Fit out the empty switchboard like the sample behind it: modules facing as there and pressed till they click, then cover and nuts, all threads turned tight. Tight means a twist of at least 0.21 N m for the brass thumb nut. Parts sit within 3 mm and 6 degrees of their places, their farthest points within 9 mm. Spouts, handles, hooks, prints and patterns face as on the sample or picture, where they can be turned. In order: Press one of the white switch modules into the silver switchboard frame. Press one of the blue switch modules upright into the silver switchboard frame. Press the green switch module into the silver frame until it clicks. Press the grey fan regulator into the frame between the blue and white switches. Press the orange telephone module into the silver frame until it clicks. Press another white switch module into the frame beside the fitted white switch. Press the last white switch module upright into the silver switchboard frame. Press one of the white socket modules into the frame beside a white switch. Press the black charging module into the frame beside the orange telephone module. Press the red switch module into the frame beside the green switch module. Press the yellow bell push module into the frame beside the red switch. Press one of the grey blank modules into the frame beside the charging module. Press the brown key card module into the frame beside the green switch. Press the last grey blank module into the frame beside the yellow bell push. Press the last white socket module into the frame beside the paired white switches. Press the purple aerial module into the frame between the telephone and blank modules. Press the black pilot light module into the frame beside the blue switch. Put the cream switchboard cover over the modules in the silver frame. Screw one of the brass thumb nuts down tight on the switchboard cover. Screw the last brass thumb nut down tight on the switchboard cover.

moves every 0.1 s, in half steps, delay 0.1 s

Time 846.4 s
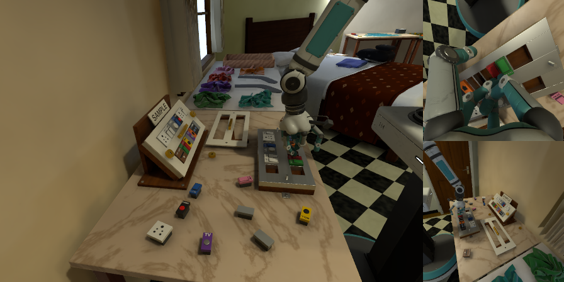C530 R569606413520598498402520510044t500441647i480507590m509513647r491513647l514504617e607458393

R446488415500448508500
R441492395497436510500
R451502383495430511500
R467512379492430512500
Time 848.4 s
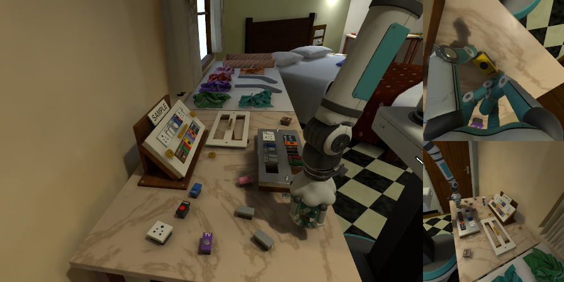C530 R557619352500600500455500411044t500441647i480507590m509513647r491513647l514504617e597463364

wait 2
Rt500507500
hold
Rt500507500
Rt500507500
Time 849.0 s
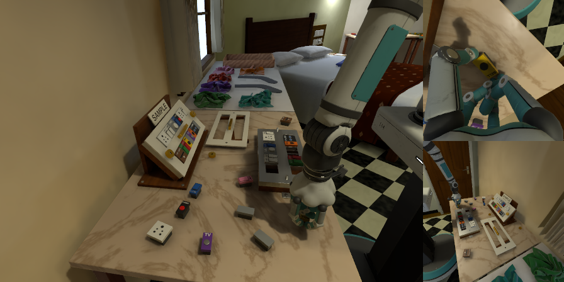C530 R557619352500600500455500411041t500446647i480507590m509513647r491513647l514504617e597463364

Rt500506500
Rt500506500
Rt500507499
hold
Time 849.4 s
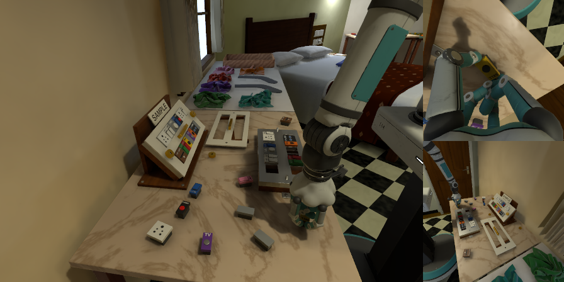C530 R557619352500600500455500411037t500452647i480507590m509513647r491513647l514504617e597463364

Rt500507499
hold
Rt500507499
hold
R501496502t500509498l503502496
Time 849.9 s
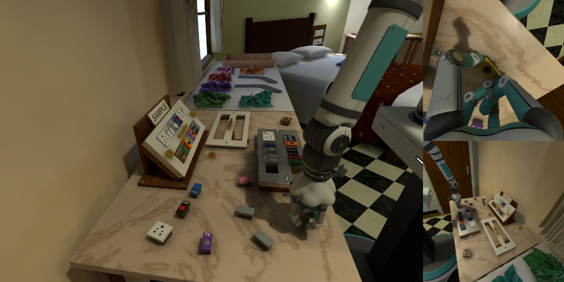C530 R557619352500600500455500411037t500456647i480507590m509515648r491515648l514504617e597463364

R500482508500504500500t500509497
R495462519500510500500
R485436546500522500500t500508497l503501496
R479418577500538500500t500508497
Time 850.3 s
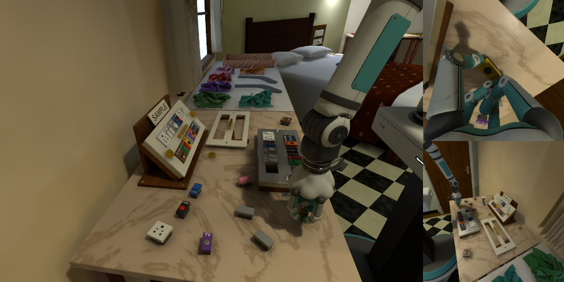C530 R555613355500600500450500413038t500458646i480507590m509517648r491517648l514504617e600461366

R479426606500552500500
R483448624500562500500
R493474631500566500500
R506492630502566501500
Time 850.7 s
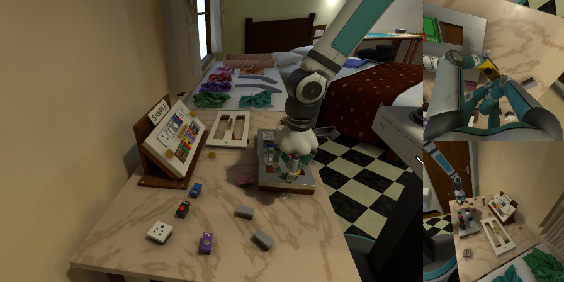C530 R551599379500600499419499441038t500459646i480507590m509518648r491517649l514504617e611455377

R523500629502566499500
R538502626502566499500
R549506617502562501500
R553512601502554501500
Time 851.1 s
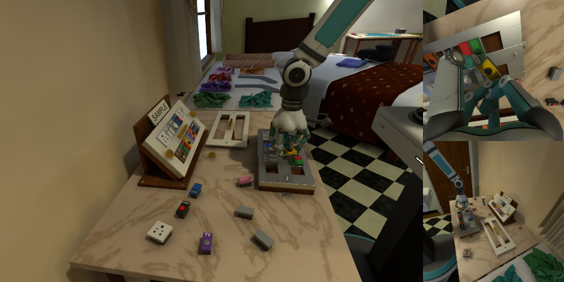C530 R557599407500600499401500487038t500459646i480507590m509518648r491517649l514504617e614454387

R547520573502540499500
R532524544502524499500
R515516521502512499500
R507506506
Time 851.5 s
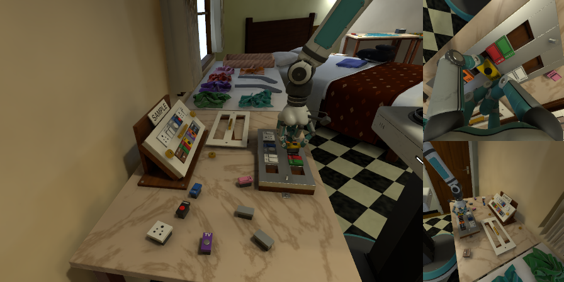C530 R565603421500600500401500514038t500459646i480507590m509518648r491517649l514504617e614455393

hold
hold
Rt500506502
Rt500505503
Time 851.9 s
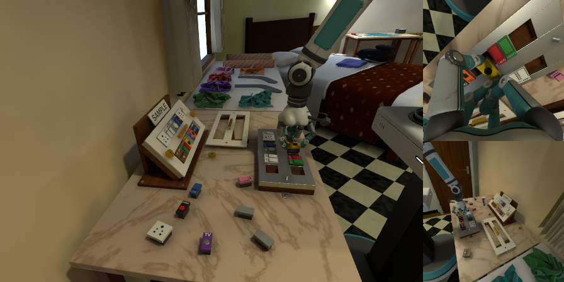C530 R565604421500600500401500515038t500459646i480507590m509518648r491517649l514504617e614456394

hold
hold
hold
Rt500506500m500497499r500497499
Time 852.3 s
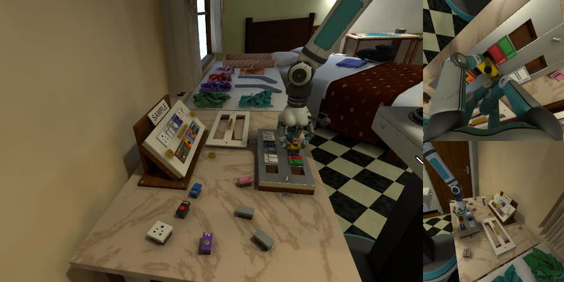C530 R565604421501600500401500515038t500458650i480507590m510517648r491517649l514504617e614456394

hold
hold
hold
hold
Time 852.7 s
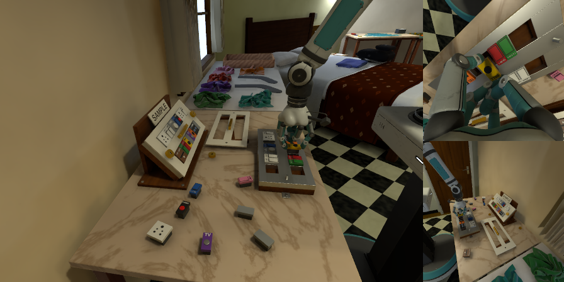C530 R565604421501600500401500515038t500458651i480507590m510517648r491517649l514504617e614456394

R506504502
R510512501499498498500
R508516500
R504518501500500500500
R502518501
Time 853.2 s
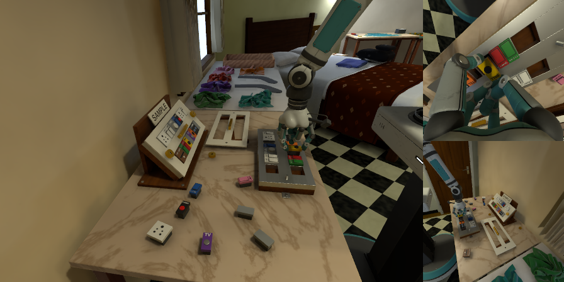C530 R566606421502600500401502514038t500458651i480507590m510517648r491517649l514504617e612457395

R500512500
R500504500
hold
hold
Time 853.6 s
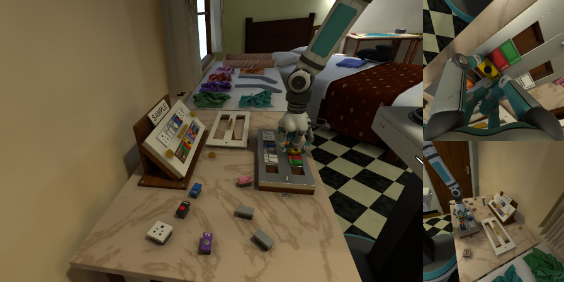C530 R566609421501600500401501514038t500458651i480507590m509517648r491517648l514504617e609458396

Rm498491497r501491497
Rm500489497r501488496
Rm501488497r500486495
R502500501m501488496r500486494
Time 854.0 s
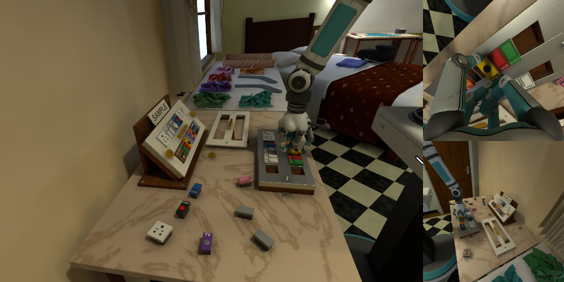C530 R566609421501600500401501514036t500455651i480507590m509514648r491513648l514504617e609458396

Rm500487495r501486494
Rm499488495
hold
hold
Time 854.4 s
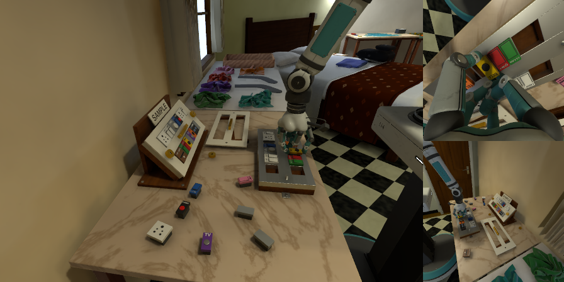C530 R566609421501600500401501514034t500452652i480507590m509510647r491510646l514504617e609458396

hold
R499502502498500493500
R495506503495500486500
R495508503
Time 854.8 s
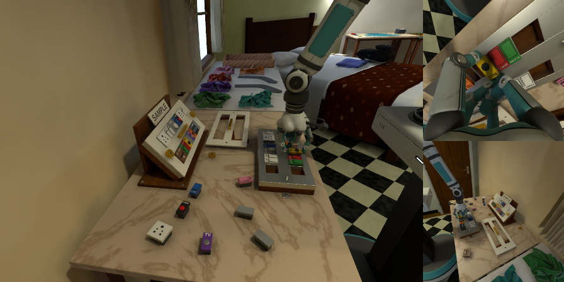C530 R565609421504600499401504514034t500451652i480507590m510509647r491509646l514504617e608458397

R500510500499500496500
R502512499
R502514501
R504512501
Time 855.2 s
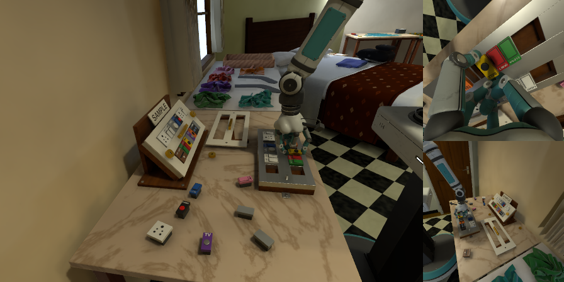C530 R564611421508600498401508514033t500450652i480507590m509507646r491507645l514504617e605460398

Rm499507502r501507502
Rm498511503r502511503
Rm498512503r502512503
Rm501500500r499500500l501501498
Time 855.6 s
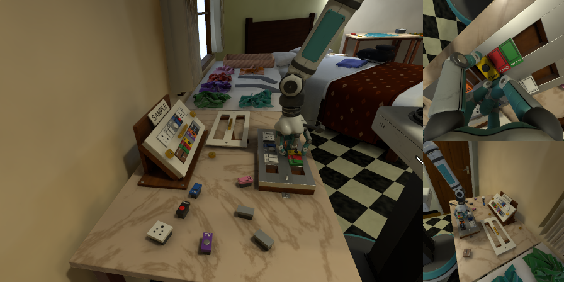C530 R566612421509600498401509514037t500454651i480507590m507515648r493515648l514504617e604461399

R496498501t500505499m500496499r500496499
R498496501t500505499r500496499
Rm499498499
hold
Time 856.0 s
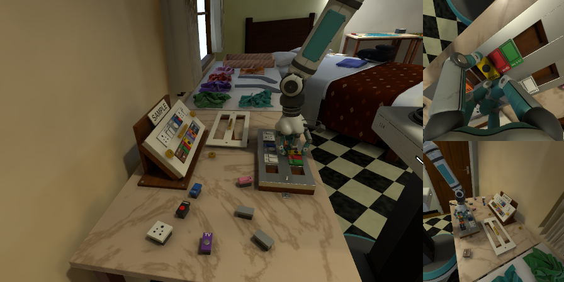C530 R566612421509600498401509514036t500454651i480507590m508514648r492514648l514504617e604461399

Rm500498499r500498499
Rt500504500
Rt500498500m500497499r500497499
Rt500496500r500497499
Rm500497499r500497499
Rt500496500
Rm500499500r500499500
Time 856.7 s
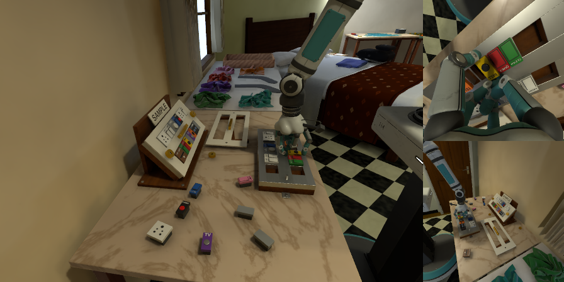C530 R565612421508600498401508514037t500449651i480507590m508512647r492511647l514504617e604461399

R502498501t500497500
Rt500497500
hold
Rt500498500
Rt500498500
hold
Rt500498500
hold
R502494501t500487497r500500499l503501495
R500476500500500494500
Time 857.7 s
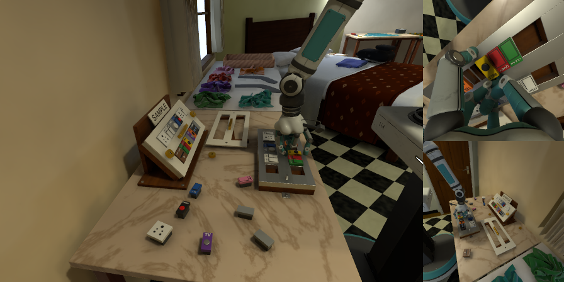C530 R565612421508600498401508514041t500443651i480507590m508512647r492511647l514504617e604461399

R500460500499500487500
R521470498500500485500t500499499
R543492495500500485500t500505499
R534512497498500491500t500507499r500500501
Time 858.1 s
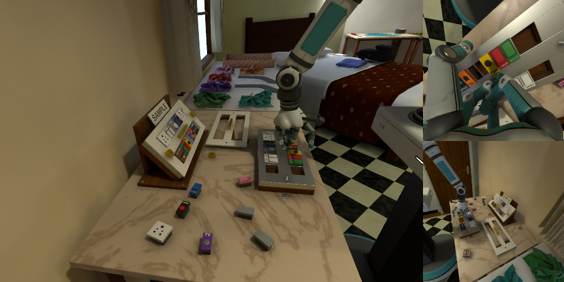C530 R567606421515599498402516514049t500431649i480507590m508511647r492511646l514504617e607459396

R511524499t500506499
R496530499t500504499
R494534498m500502501
R502534499m500510503r500509503
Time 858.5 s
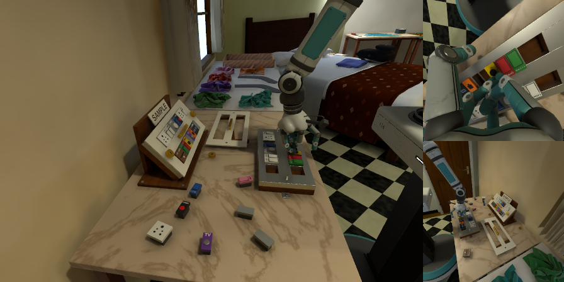C530 R570609420519598497403519514039t500439647i480507590m509506644r492506644l514504617e604460398

R509530498m499519507r500517507
R507524498m500523508r500523508
R504512499m500523508r500523508
R506490500m500523508r500523508
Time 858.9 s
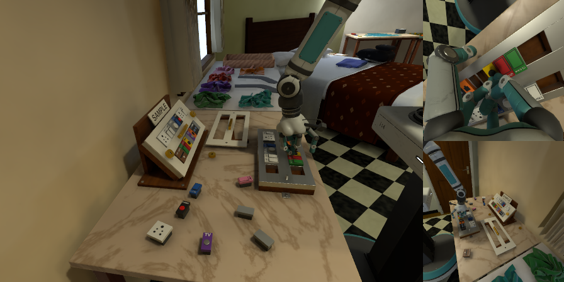C530 R569612420519598497403519514035t500440647i480507590m506505642r494505642l514504617e602462399

R506468502
R504472501t500502500m503497502r497497502
Rm502488498r498488498
Rt500501500m500488497
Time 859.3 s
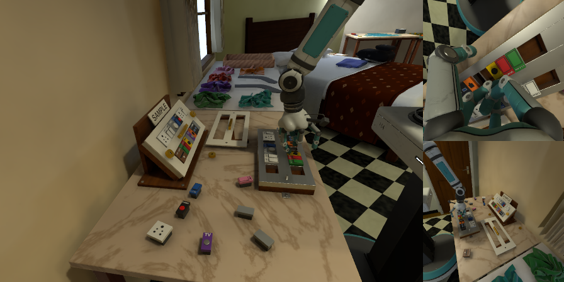C530 R571607420519598497403519514057t500440647i480507590m508523650r492523650l514504617e607459397

Rr501495498
Rt500499500
R497496497
R491494489
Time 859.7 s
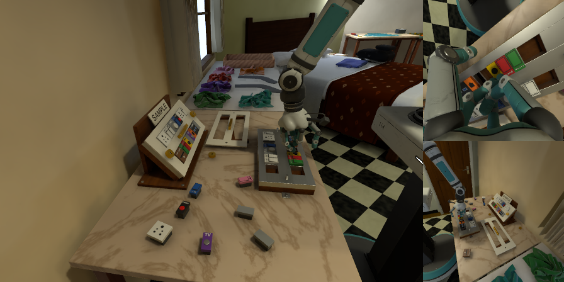C530 R570607420519598497403520514042t500441647i480507590m508512647r491512647l514504617e607459397

R471490469501502502500
R448488447500504506500
R429490427500506508500
R414494412502508509500
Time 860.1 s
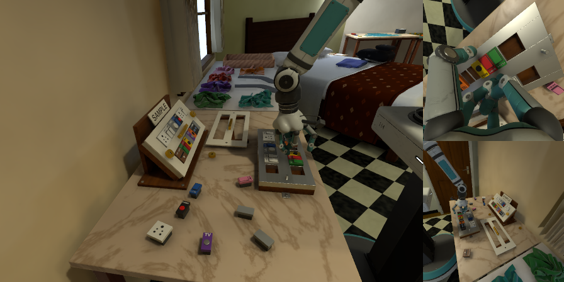C530 R562605411517599497403517516042t500441647i480507590m508511647r492511647l514504617e605459393

R408498405502508509500
R408498405501508511500
R407504406501508511500
R407510406499508510500
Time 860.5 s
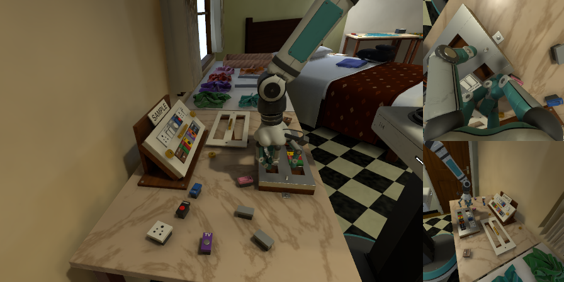C530 R541604391510599499403510522042t500441647i480507590m508511647r492511647l514504617e598461385

R408516405499508512500
R411522407501508513500
R422526421502506509500
R440524440500504506500
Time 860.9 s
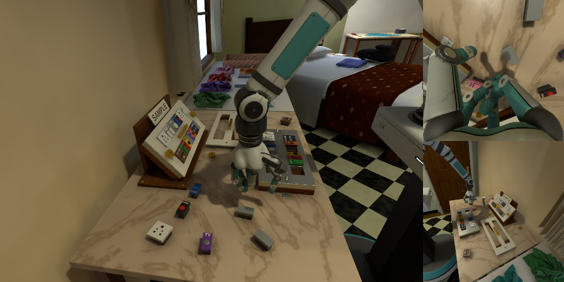C530 R520609370503600500404503528042t500441647i480507590m508511647r492511647l514504617e587468375

R464518465498504506500
R483510485
R495504496
R500500500499500502500
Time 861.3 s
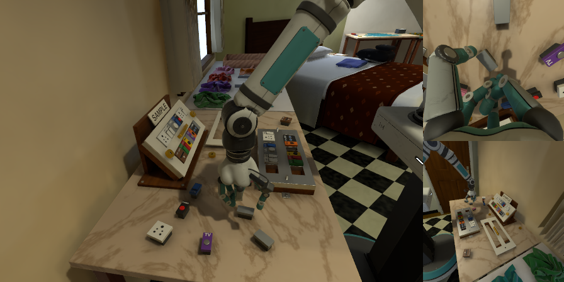C530 R513613363501600500405501530042t500441647i480507590m508511647r492511647l514504617e581474371

hold
hold
R501514502t500501500l502501497
R501528502
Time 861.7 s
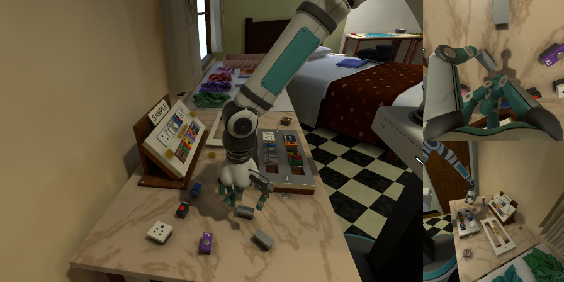C530 R513613362500600500405500530042t500441647i480507590m508511647r492511647l514504617e581474371

R501528502
R504518501
R504508501
hold
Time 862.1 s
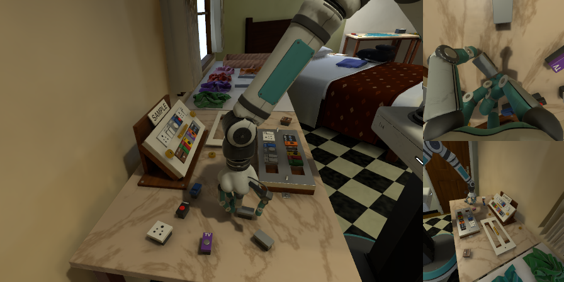C530 R513619363500600500405500530042t500441647i480507590m508511647r492511647l514504617e578478370

hold
Rt500507500
hold
Rt500507500
Rt500507500
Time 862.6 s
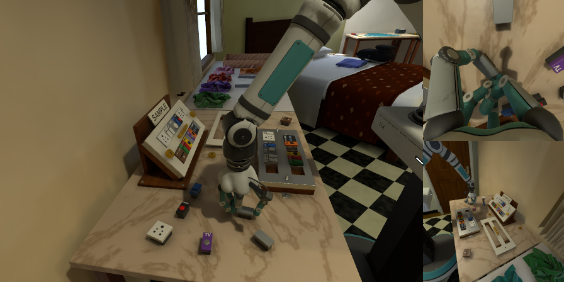C530 R513619363500600500405500530038t500447647i480507590m508511647r492511647l514504617e578478370

Rt500506500
Rt500507499
Rt500507499
hold
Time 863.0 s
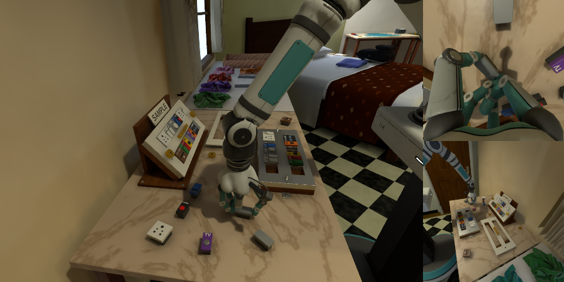C530 R513619363500600500405500530035t500452647i480507590m508512647r492512647l514504617e578478370

Rt500507499m501498499
Rm501497499r501497499
Rm501496498r501496498
Rt500507499m500495498r500495498
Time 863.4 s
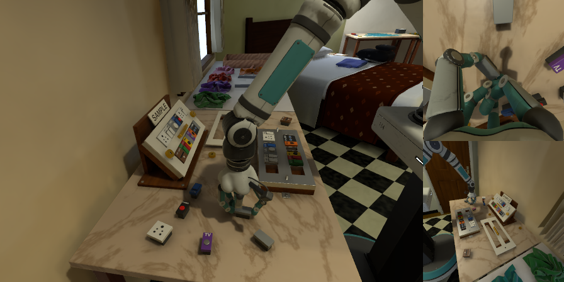C530 R513619363500600500405500530035t500454647i480507590m509513647r492513647l514504617e578478370

R501496502t500505499m499498499r500498499l503502496
R505480505t500510498m499497500r499497499
R510462515t500513497r499496499
R524436540t500514497m499494499r499494498
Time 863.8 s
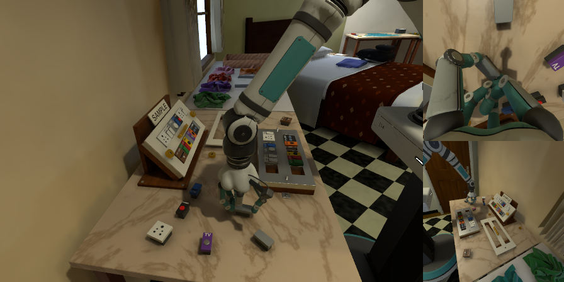C530 R513616363500600500405500530036t500455647i480507590m508514648r491513647l514504617e579477371

R540416565500498500500t500514496m499492497r500492497
R556426590500496500500t500514496m500490496r501490496
R566450607500494500500
R570476614501494498500
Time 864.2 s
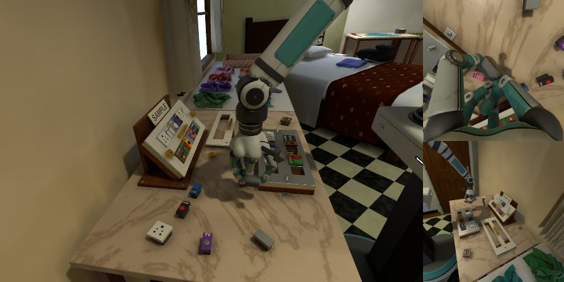C530 R523601379499600500404499528035t500456647i480507590m508514648r491514648l514504617e592465377

R572492617501494498500
R570500616502494499500
R572500617502494501500
R572500617502494501500
